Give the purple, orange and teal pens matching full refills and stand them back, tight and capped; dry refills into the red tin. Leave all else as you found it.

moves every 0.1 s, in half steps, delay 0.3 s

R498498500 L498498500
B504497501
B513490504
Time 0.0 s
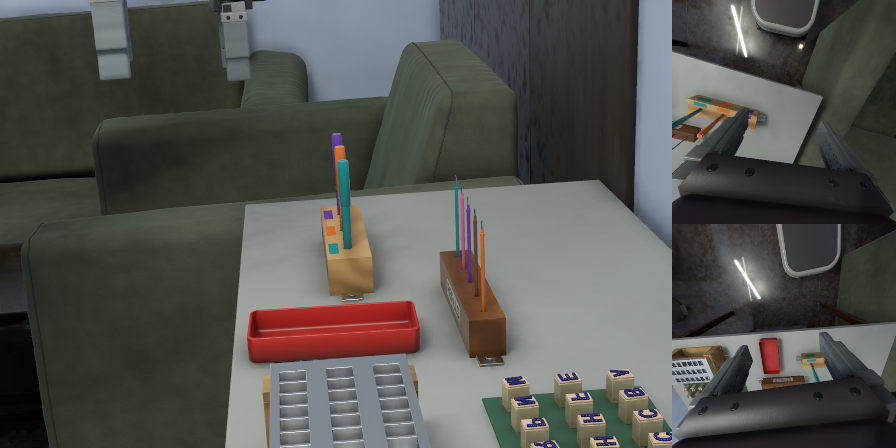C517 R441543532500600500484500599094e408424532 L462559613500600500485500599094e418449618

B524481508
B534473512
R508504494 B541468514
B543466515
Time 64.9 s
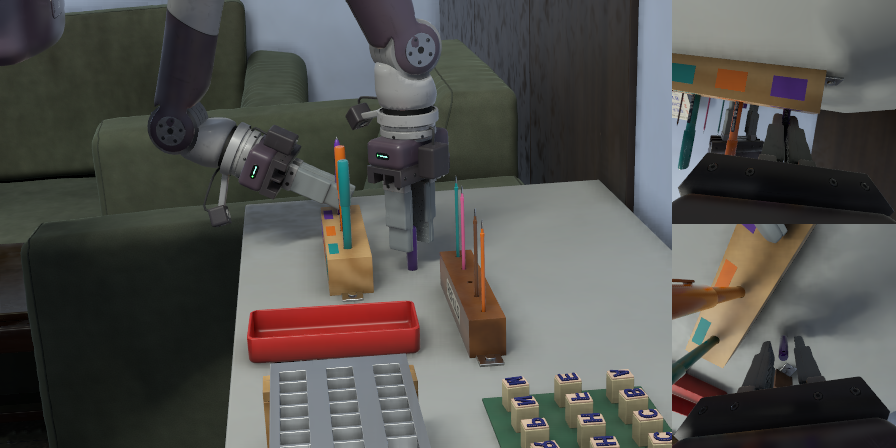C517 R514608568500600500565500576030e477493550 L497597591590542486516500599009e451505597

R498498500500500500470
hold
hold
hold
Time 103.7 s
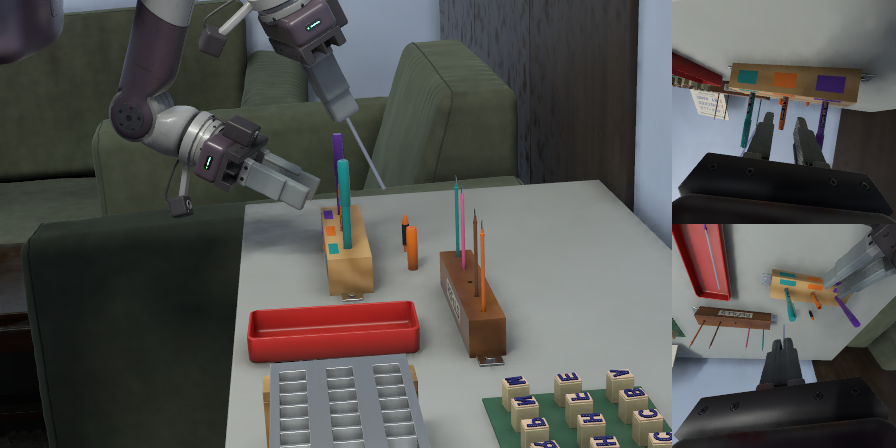C517 R496564549544588517464499593002e456445534 L485592578587542473529500596030e447500589

R481550419503526474500
R479554419503528474500
R476552423501528476500
R476548429499526478500
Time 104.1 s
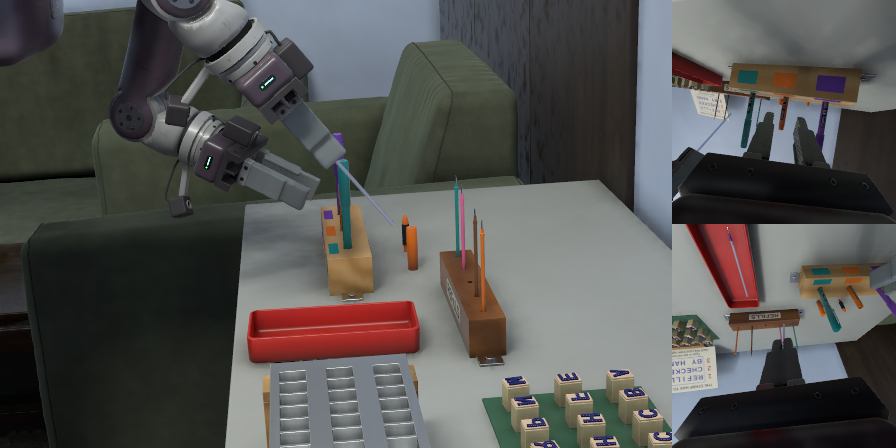C517 R492573531563577512482499598002e462460525 L485591578587542473529500596030e447500589

R481538445499520484500
R488524465499514490500
R493510484
R496502496
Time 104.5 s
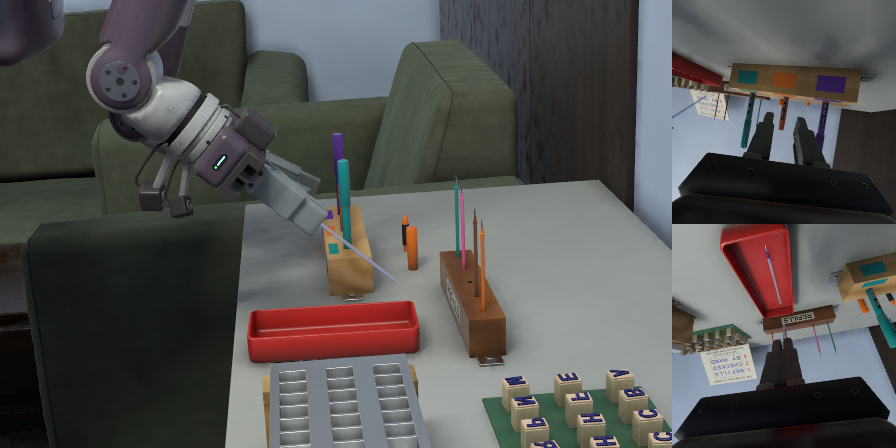C517 R488584516575566500500500600002e465480515 L485591578587542473529500596030e447500589

hold
hold
R498504502500500496500
R496510502500500494500
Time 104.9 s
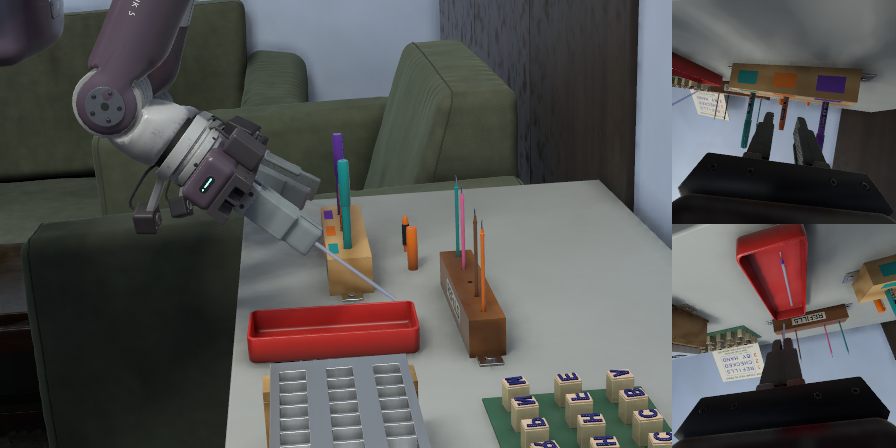C517 R487585513576564498503500600002e465483514 L485592578587542473529500596030e447500589

R492520500501500490500
R492528500501500486500
R490534501499500482500
R488536501499500482500
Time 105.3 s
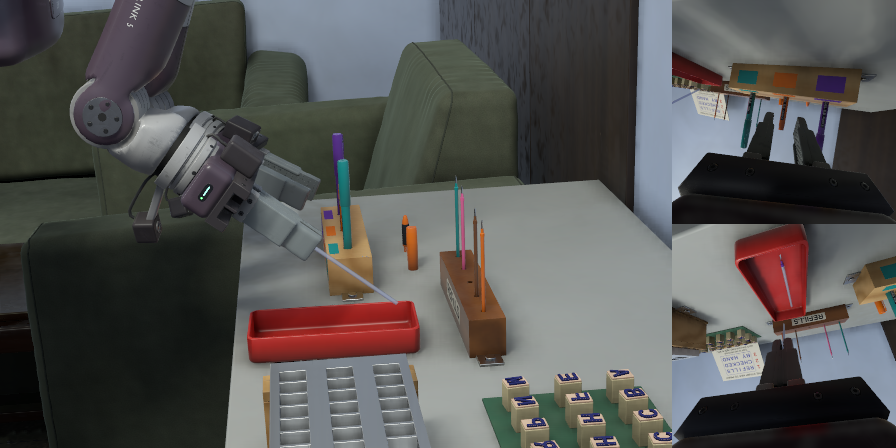C517 R487588513579561498503500600002e464488513 L485591578587542473529500596030e447500589

R488534501499500482500
R488530501499500484500
R490522501501500488500
R492512502500500494513
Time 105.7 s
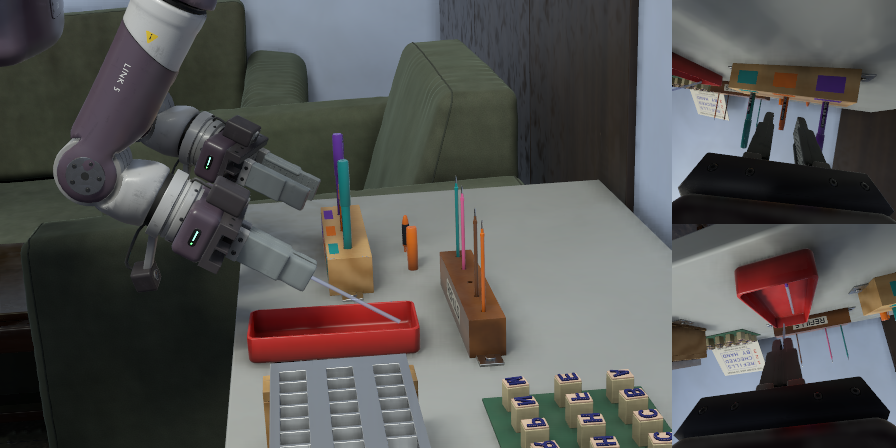C517 R485596513587549498503500600002e461505513 L485592578587542473529500596030e447500589

R494504502
hold
hold
hold
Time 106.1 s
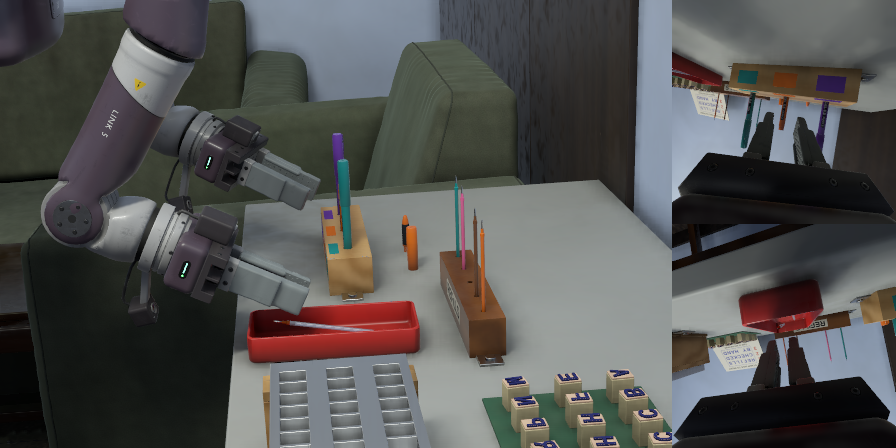C517 R484600513590544498503500600015e459512513 L485592578587542473529500596030e447500589

R500494500500500504500
R498488500499500510500
R498478502501500518500
R500472502501500526504
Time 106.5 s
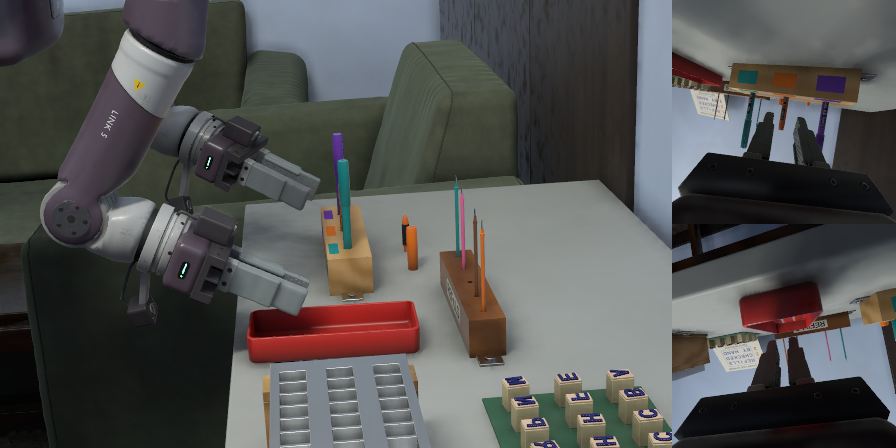C517 R484599513589545498503500600015e459510513 L485592578587542473529500596030e447500589

R510464499500500530500
R522460497500500532500
R534458496502500534500
R542456496502502534500
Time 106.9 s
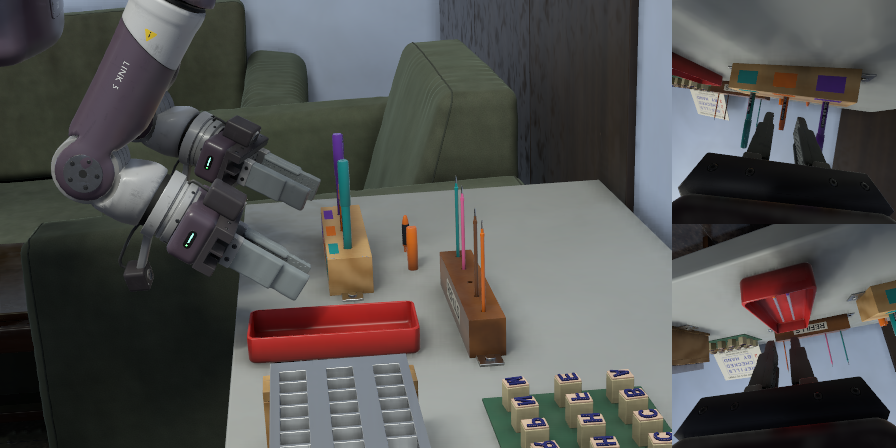C517 R485594513579561498503500600019e464495513 L485592578587542473529500596030e447500589

R546454495500502534500
R548454495500500536500
R550456495500500534500
R552462495500498534500
